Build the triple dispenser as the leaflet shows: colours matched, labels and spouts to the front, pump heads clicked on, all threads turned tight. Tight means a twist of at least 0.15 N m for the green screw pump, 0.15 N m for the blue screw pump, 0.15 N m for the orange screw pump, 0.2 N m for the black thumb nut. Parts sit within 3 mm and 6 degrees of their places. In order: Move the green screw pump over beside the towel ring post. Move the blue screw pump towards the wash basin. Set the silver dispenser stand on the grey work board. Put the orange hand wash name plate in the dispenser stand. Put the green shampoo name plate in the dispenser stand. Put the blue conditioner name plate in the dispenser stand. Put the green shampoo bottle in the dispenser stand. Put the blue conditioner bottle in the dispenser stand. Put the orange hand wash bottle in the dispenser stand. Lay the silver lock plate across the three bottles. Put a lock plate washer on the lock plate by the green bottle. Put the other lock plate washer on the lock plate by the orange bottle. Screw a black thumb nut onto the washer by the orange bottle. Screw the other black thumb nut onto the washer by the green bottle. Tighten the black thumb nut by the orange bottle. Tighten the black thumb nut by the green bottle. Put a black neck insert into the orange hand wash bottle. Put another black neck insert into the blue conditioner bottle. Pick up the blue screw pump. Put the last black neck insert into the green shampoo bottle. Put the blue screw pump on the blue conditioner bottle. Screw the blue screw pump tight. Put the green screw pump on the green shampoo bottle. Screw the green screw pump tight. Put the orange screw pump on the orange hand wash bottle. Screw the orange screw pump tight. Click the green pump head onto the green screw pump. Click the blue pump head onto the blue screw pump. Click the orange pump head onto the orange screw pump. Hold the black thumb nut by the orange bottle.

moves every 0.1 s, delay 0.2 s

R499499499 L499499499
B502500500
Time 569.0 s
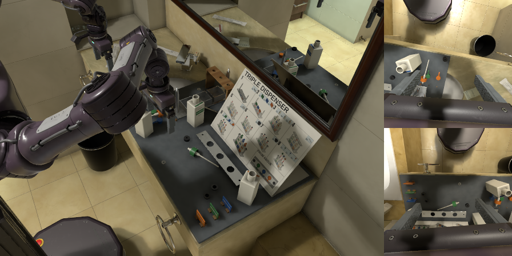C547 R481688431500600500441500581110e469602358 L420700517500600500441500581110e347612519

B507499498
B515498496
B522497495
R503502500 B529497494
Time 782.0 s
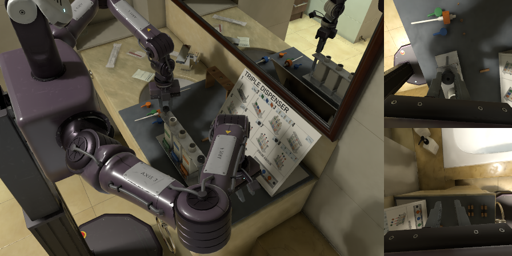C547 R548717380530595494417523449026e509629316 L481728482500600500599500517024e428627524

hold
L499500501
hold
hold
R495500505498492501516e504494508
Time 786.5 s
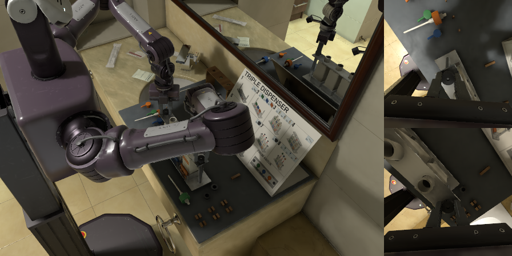C547 R514731424500600500598500480024e523622362 L481731483500600500599500487024e429628524

R499499500500553499500 L499500500500554500500
R499499500500552499500 L499500499500554499500
R499499500500553500500 L499500499500554499500
R499499500500553500500e502508498 L499500499500553500500e503499498
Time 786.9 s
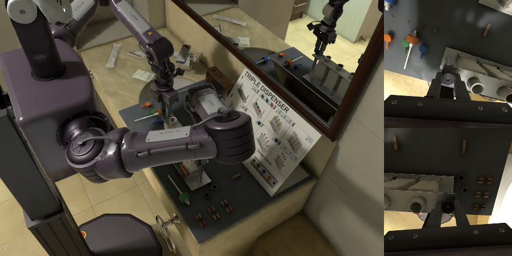C547 R514731424500600500554500416023e524627360 L481731483500600500559500420024e430623522

R499499500500553500500 L499500499500553500500
R499499500500553500500 L499500499500554499500e501502500
R499499500500553500500 L499500499500554499500
R499499499500552500500 L499500499500554500500e502502500
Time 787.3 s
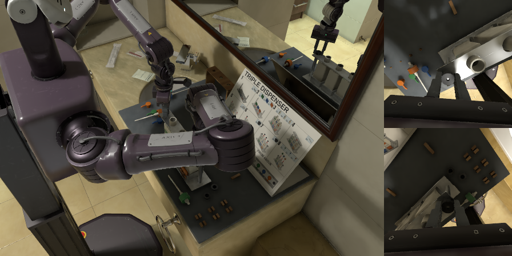C547 R514731424500600500475500403023e525631358 L481731483500600500481500402024e430621521

R499499499500552500500e501505499 L499500499500554500500
R499499499500553500500e500496503 L499500499500553500500e502501499
R499499499500553500500 L499500499500553500500e501506501
R499499499500553500500e500502502 L499500499500554500500
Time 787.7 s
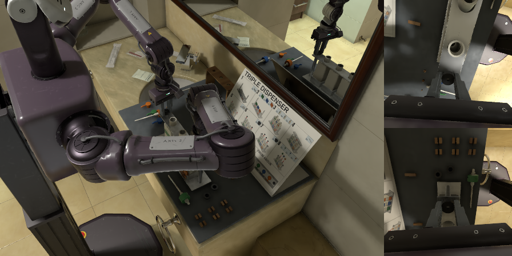C547 R514731424500600500413500451023e525635357 L481731483500600500415500447024e431621520

R499499499500553500500e500498502 L499500499500552500500
R499499499500553500500 L499500499500542500500
R499499499500551500500e500505502 L499500499500530500500
R499499499500541500500 L499500499500516500500
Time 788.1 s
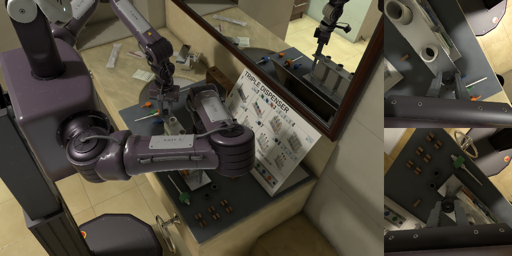C547 R514731424500600500404500530023e525634357 L481731483500600500403500523024e431619520

R499499499500530500500 L499500499500505500500
R499499499500516500500
R499499499500505500500
hold
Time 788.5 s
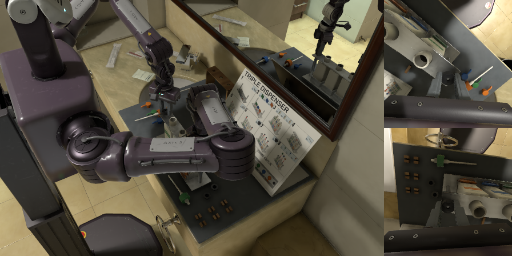C547 R514731424500600500435500576023e525636356 L481731483500600500410500543024e431618519

hold
R499499499500500500511 L499500499500500500510
hold
hold
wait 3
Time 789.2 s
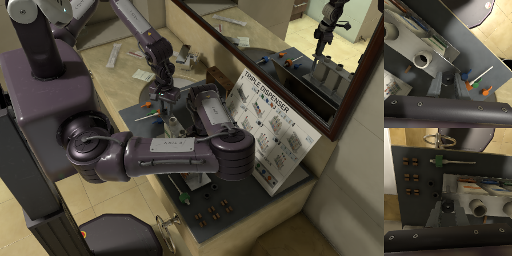C547 R514731424500600500436500577023e525636356 L481731483500600500410500543028e431618519

hold
hold
R499499500500492500500 L499499500500492500500
R499499500500478500500 L499499500500478500500
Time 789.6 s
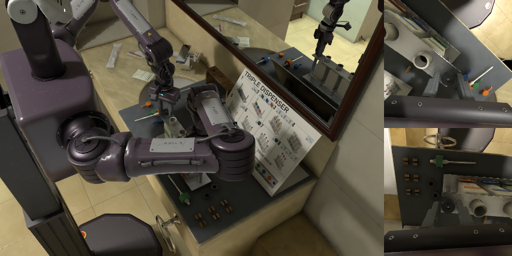C547 R514731424500600500436500577034e525636356 L481731482500600500410500543034e431618519

R499499500500464500500e499492505 L499500500500464500500
R499499500500453500500 L499500500500452500500
R498499500500446500500 L499499500500445500500
R498500499500444500500e499491505 L499499500500443500500
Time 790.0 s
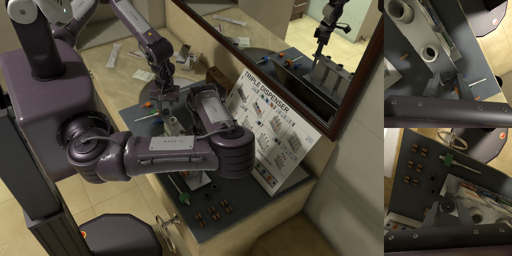C547 R514731424500600500411500545034e525634357 L481731483500600500400500503034e431620520

R499500500500444500500 L499500499500443500500
R500499499500444500500 L499500499500443500500
R499499499500444500500e498489505 L499499500500443500500e499510503
R499499499500444500500 L499499500501443500500
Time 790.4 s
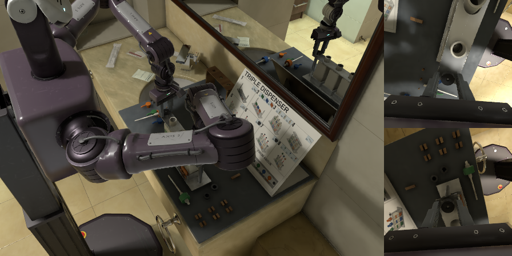C547 R514731425500600500407500462034e524630358 L480731482500600499434499425034e429626523

R499500500500444500500 L499499500501443500500
R499500500501444500500e497489506 L499500499500443500500
R499499499501444500500 L499500499500443500500
R499499499500444500500 L499499499500443500500e500508501
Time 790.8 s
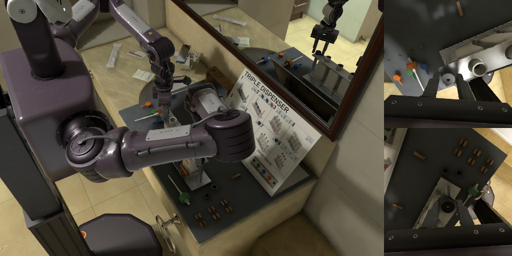C547 R514731425500600500468500405034e524626360 L481731483500600500515500401034e428631525

R499499500500444500500 L499499499500443500500
R499499499500444500500e499498503 L499499500500443500500e502501499
R499499499500444500500 L499500500500443500500e503498498
R499500499500444500500e501502501 L500499499500444500500
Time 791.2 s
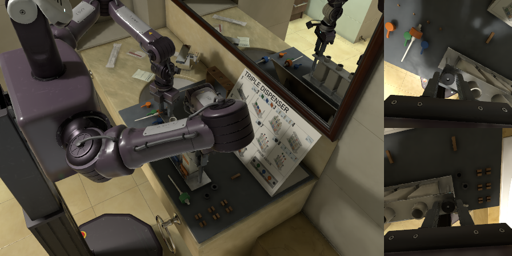C547 R514731425500600500552500414034e522621362 L480731483500600500586500449034e427635526

R500499500501444500500 L499500499500444500500e502502499
R500500499501444500500e501502500 L499500499500443500500e502498497
R499499499500444500500e501502501 L499499499500443500500
R499499499500444500500e501501502 L498499499500443500500e501500498
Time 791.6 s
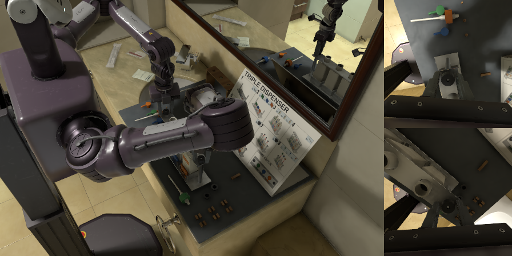C547 R514731424500600500599500484034e522621362 L481731483500600500595500532034e427635526

R499499500500444500500e501502501 L499500500500443500500e502498499
R499500499500444500500 L500499500500443500500
R499500499500444500500e500502501 L499499499500443500500e502502501
R499499500500444500500 L499499499500443500500e503498498
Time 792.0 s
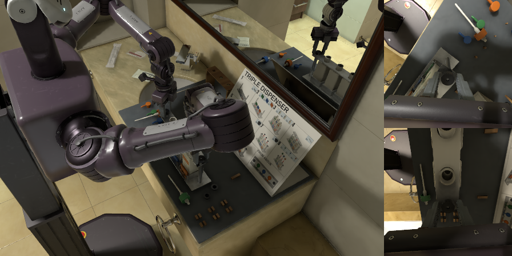C547 R514731424500600500577500564034e522621362 L481731483500600500536500593034e427634526

R499499499500450500500 L499499499500450500500
R499499499500461500500 L499500499499461500500e499503501
R499499500500476500483 L499500500499475500483
R499500500500490500500 L499499500500490500500
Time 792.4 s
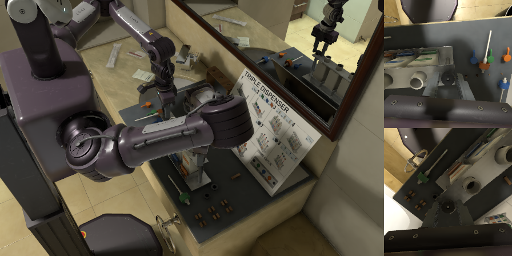C547 R514731424500600500508500600034e521619363 L481731482500600500458500591034e427635526

hold
hold
R499499499
hold
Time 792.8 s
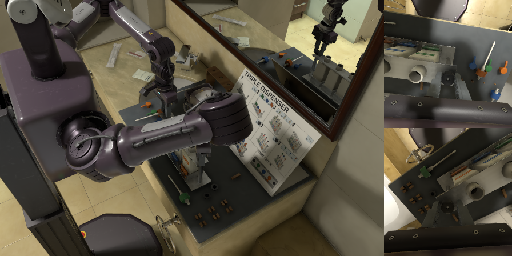C547 R514731425500600500493500600033e521618364 L481731483500600500445500583024e427635526

hold
L499499500500500500490
R499499499500508500500 L499499500500508500500
R499499499500522500490 L499499500500521500500
R499499500500536500500 L499499499500536500500
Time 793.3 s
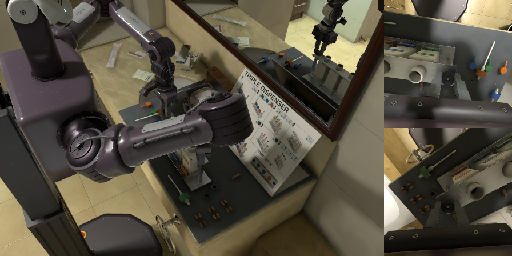C547 R514731424500600500495500600024e521618364 L481731483500600500446500584024e427635526

R499499500500547500500 L499499499500549500500e503492498
R499499500500554500500 L498499499500555499500
R499499500500556499500 L498499500500556499500e503490496
R499499499500556499500 L498499500500557500500
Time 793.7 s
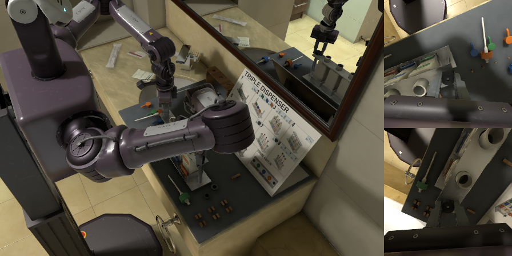C547 R514731424500600500553500585024e522622362 L481731483500600500504500600023e428633525

R499499499500556500500 L499499500500557500500
R499499499500556500500e502509498 L499499500500557500500e505489495
R499499500500556500500 L499499500500557499500
R499499500500556500500 L499499500500557499500e504487494
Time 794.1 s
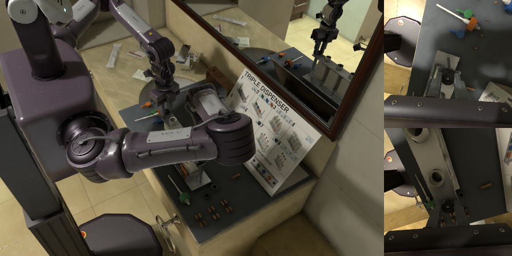C547 R514731424500600500599500515023e524627359 L481731482500600500579500561023e428629524

R499499500500556500500 L499499500500557500500
R499499500500557500500 L499499500500557500500
R499499500500556500500e501508500 L499499500500557499500
R499499500500556500500 L499499500500557499500e502498498
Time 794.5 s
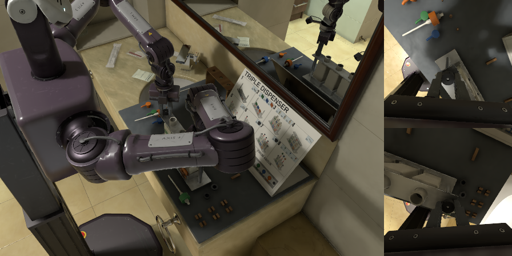C547 R514731424500600500576500435023e525632358 L481731482500600500598500478023e430624522

R499499500500556500500e500500502 L499499500500557499500
R499499500500556500500 L500499500500557499500e501502500
R499499500500556500500 L500499500500557499500
R499499500500556500500e500499502 L500499499500557499500e501501500
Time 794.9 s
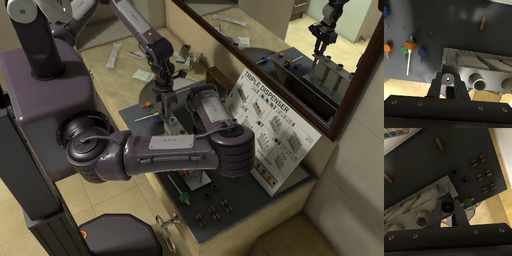C547 R514731424500600500500500400023e525634357 L480731483500600500546500411023e431621521

R499499500500556500500e499495503 L500499499500557499500e501502500
R499499500500556500500 L500499499500557499500
R499499500500556500500e500499502 L500499499500557499500e501502500
R499499500500556500500e500496503 L500499499500557500500
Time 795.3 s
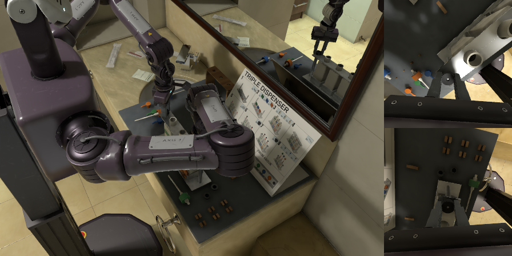C547 R514731424500600500424500435023e525634357 L480732483500600500461500408023e431622521

R499499500500556500500 L500499499500557500500e501503501
R499499500500557500500e500499502 L499499499500557500500
R499499500500557500500e500498502 L499499499499557500500
R499499500500550500500 L499499499500550500500
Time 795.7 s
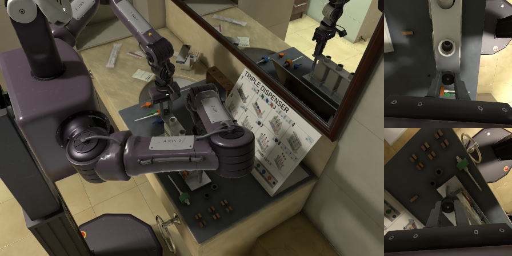C547 R514731424500600500401500515023e525635357 L481732483500600500404500471023e431621521

R499499500500538500500 L499499499500539500500
R499499500500524500500 L499499499499525500500
R499499500500510500500 L499499499500510500500
L499499499500502500500
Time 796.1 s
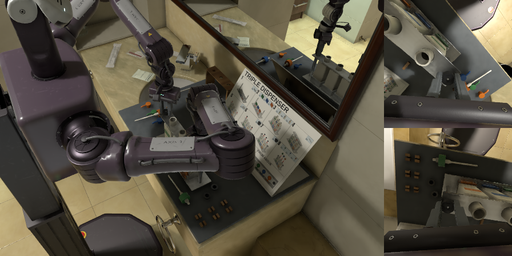C547 R514731424500600500432500574023e525636357 L481732483500600500408500538023e432618519

hold
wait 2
R499499500501500500511 L499499499500500500511
hold
hold
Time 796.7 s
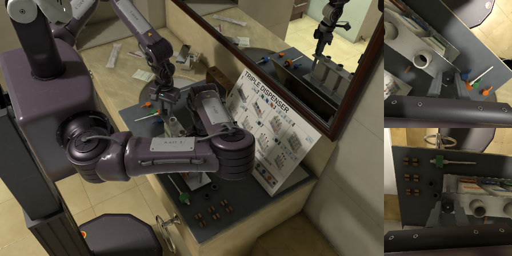C547 R514731424500600499436500577023e525636357 L481732483500600500409500542023e432617518

hold
hold
hold
R499499499500497500500 L499500500500498500500
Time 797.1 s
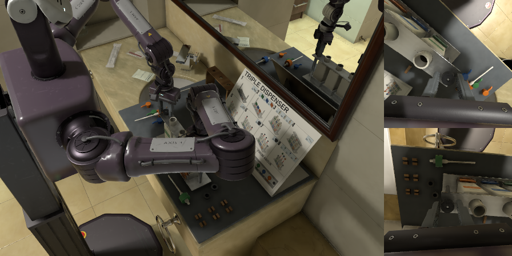C547 R514731425500600500436500577034e525636357 L481731483500600500410500543034e432617518

R499499499500485500500e499495504 L499500500500485500500
R499500499500472500500 L499499499500470500500
R498499499500458500500 L499499499500457500500
R498499499500448500500e499491505 L499500500500448500500
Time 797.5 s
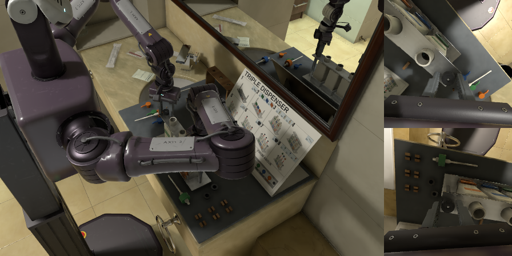C547 R514731424500600500425500566034e525635357 L481732483500600500404500527034e432618519

R499500499500445500500 L499500500500444499500
R499500500500444500500 L499499500500443499500
R499499500500444500500e498489506 L498499500500443500500
R499498500500444500500 L499499500500443500500e499509503
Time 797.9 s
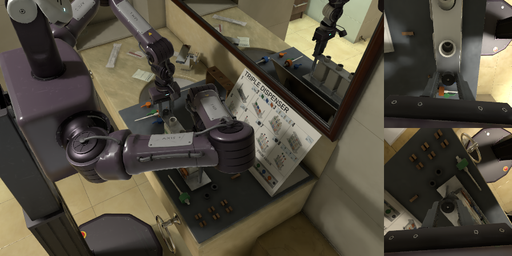C547 R514731424500600500400500494034e525632358 L481732483500600500413500451034e430623522

R499499499500444499500 L499500499500443500500
R499500499500444500500 L499500499500443500500
R499500499500444500500e497488507 L499499500500443500500
R500499499501444500500 L499499500500443500500
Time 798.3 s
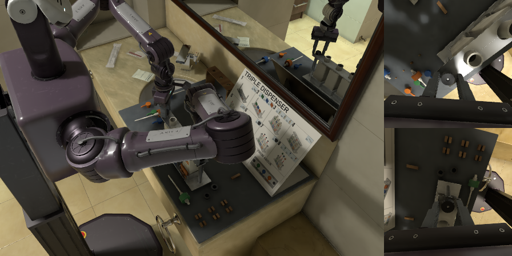C547 R514731424500600500440500420034e524627360 L481732482500600500482500402034e429628524

R499499500501444500500 L499500499500443500500e500509502
R499499500500444500500 L499500499500443500500
R499499499500444500500e499498504 L499499499500443500500
R499499499500444500500 L499499499500443500500e501502500
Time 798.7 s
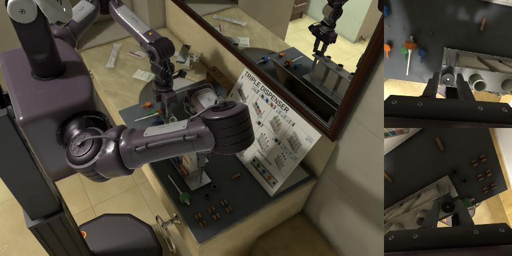C547 R514731424500600500522500402034e522622362 L481732483500600500565500424034e428633525

R499500499500444500500e501502501 L499500499500444500500e503497498
R499499500500444500500 L500499499500444500500
R500499499500444500500e500501501 L499499500500443500500e502500499
R500499499501444500500e501503499 L499499500500443500500e502497498
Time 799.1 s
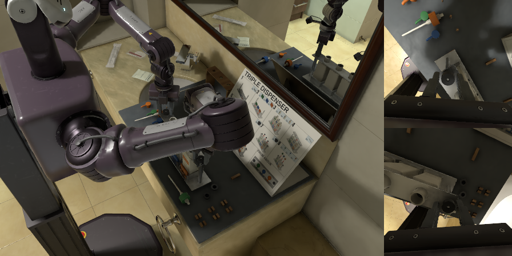C547 R514731424500600500588500453034e522621363 L481732483500600500600500500034e427634526

R499500499501444500500 L499499499500443500500
R499500499500444500500e501502502 L499500499500443500500e502501498
R498499500500444500500 L499500500500443500500e503498498
R499499500500444500500e501504500 L500499499500443500500
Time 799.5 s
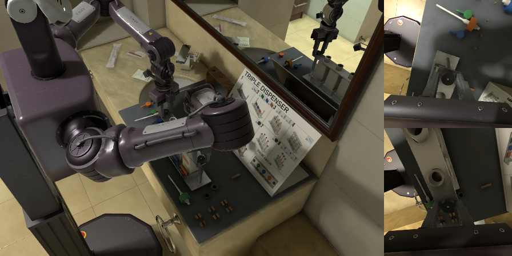C547 R514731424500600500593500537034e522620363 L480732483500600500564500577034e427635526

R499499500500444500500 L499499499499443500500e499506501
R499500499500446500500 L499499500499445500500
R499499499500456500500 L499499500500455500500
R499499499500468500483 L498500500500468500483
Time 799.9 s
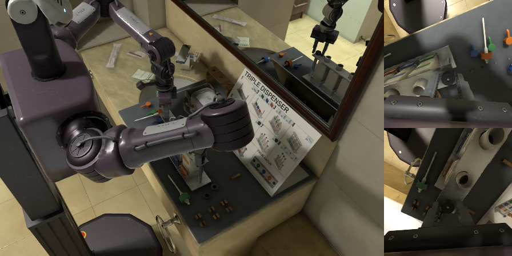C547 R514731424500600500533500594034e522621363 L481731483500600500482500598034e427636526

R499499500500483500500 L499499499500483500500
R499499499500495500500
R500500499
hold
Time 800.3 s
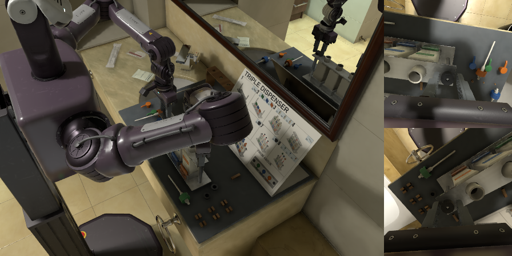C547 R514731425500600500494500600034e521618364 L481731483500600500445500583034e426639527

L499500500
R500500500500503500500 L499500500500502500500
R500500500500515500500 L499500500500514500500
R500500499500529499490 L499500500500529500490e503494498
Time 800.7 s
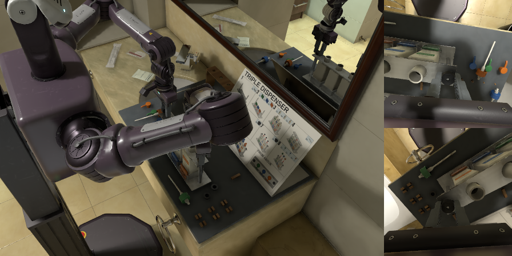C547 R514731424500600500494500600024e521618364 L481731483500600500445500584025e427639527

R499500499500542499500 L499500500500543500500
R499500499500551500500 L499500500500553500500
R499500499500555500500 L499500500500557499500e504491496
R499500500500556500500 L499500500500557499500
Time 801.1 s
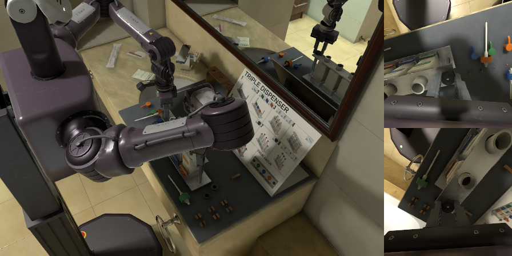C547 R514731424500600500543500590024e522620363 L481731483500600500493500600025e427636526

R499500500500556500500 L499500500500557500500
R499500500500556500500e502510497 L499500500501557500500e504490497
R499500500500557500500 L499500500500557500500
R499500500500556500500 L499500500500557500500
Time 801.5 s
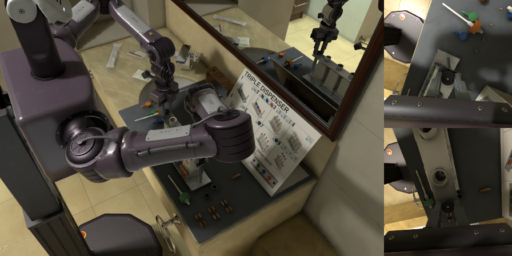C547 R514731424500600500597500526023e524626360 L481731483500600500572500569025e428633525

R499500500500556500500 L499500500500557499500e504489495
R499500500500556500500 L499500499500557499500
R499500500500556500500e502509497 L499500499500557499500
R499500500500556500500 L499500499500557499500
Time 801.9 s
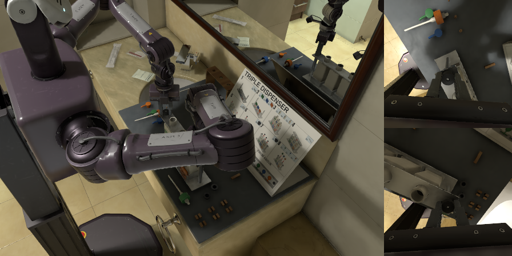C547 R514731424500600500582500443023e525631358 L481732483500600500599500489025e429628524

R499500500500556500500 L499500499500557499500e505488493
R499500500500556500500e500499502 L499500499500557499500
R499500500500556500500 L499500499500557499500e502499498
R499500500500556500500e500502502 L499500499500557500500
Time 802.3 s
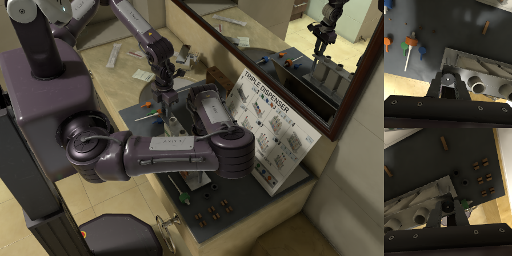C547 R514731424500600500511500401023e525635357 L481732483500600500555500416025e430623521

R499500500500556500500e500498503 L499500499500557500500e501503500
R499500500500556500500 L499500499500557500500
R499500500500556500500e501505501 L499500499500557500500e502501500
R499500499500556500500e500498503 L499500499500557500500e501503501
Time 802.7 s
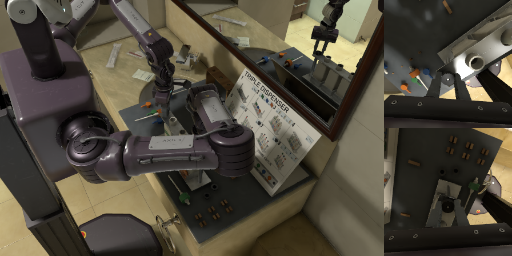C547 R514731424500600500424500435023e525635357 L481732483500600500461500408025e431621520

R499500500500557500500e500498502 L499500499500557500500
R499500500500557500500 L499500499500557500500e501502500
R499500500500556500500e500499503 L499500499500557500500
R499500499500554500500 L499500499500555500500
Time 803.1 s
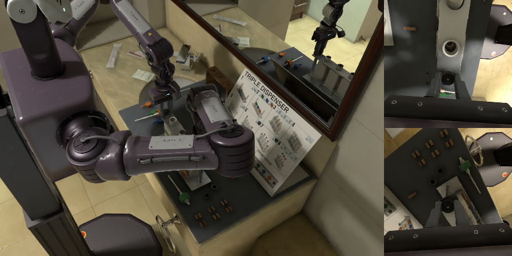C547 R514731424500600500400500505023e525634357 L481732483500600500408500461025e431621520

R499500499500544500500e500503502 L499500499500545500500
R499500499500532500500 L499500499500532500500
R499500500500517500500 L499500499500517500500
hold
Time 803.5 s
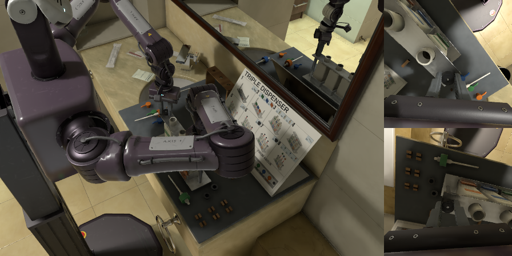C547 R514731424500600500429500570023e525635357 L481732483500600500406500534025e431619519

hold
R499500500500500500511 L499500499500500500510
hold
hold
hold
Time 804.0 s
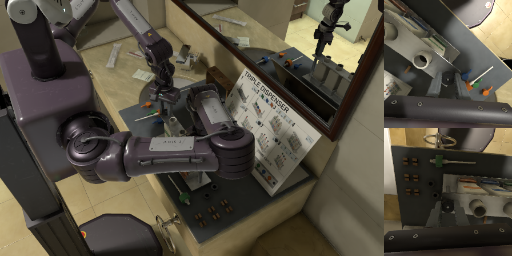C547 R514731424500600500436500577023e525635357 L481732483500600500410500543025e432618518

hold
R499499499
R499499499500497500500 L499499500500497500500
R499499499500485500500 L499499500500485500500
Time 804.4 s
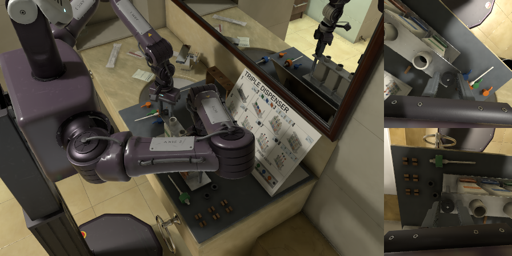C547 R514731425500600500436500577034e525635357 L481732483500600500410500543035e432618518

R499499499500472500500 L499499500500471500500
R499499500500458500500e499491505 L499500500500457500500
R499500500500448500500 L499500500500447500500
R499500500500445500500 L499499500500444499500
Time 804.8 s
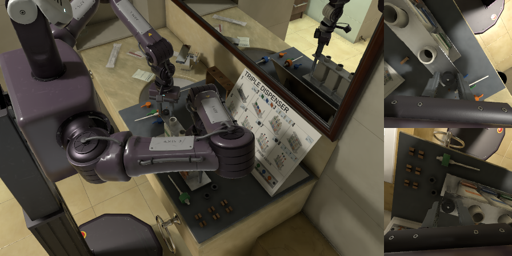C547 R514731424500600500416500554034e525635357 L481732483500600500401500512035e431620519

R498500499500444500500e499491504 L499499500500443499500
R499499499500444500500 L499500499500443500500
R499499499500444500500e498489506 L499500499500443500500
R499499500501444500500 L499499499500443500500
